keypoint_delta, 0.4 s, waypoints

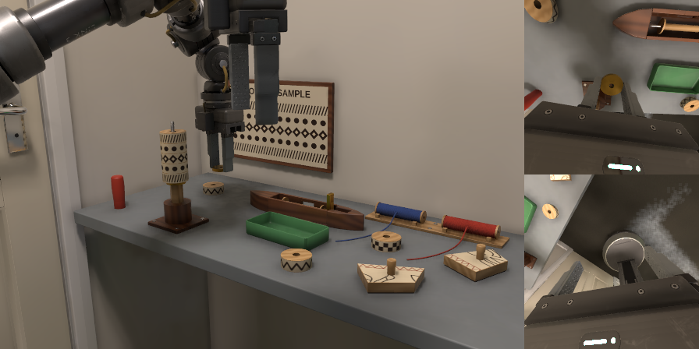R -12 67 549, 0 100 0, 24 0 -97, 110. L -91 252 1060, 1 100 0, 65 0 -76, 36. Base. Camera 366, -1 25 97, 100 2 0

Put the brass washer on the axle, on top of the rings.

L491400496493501507505501492 B500500500
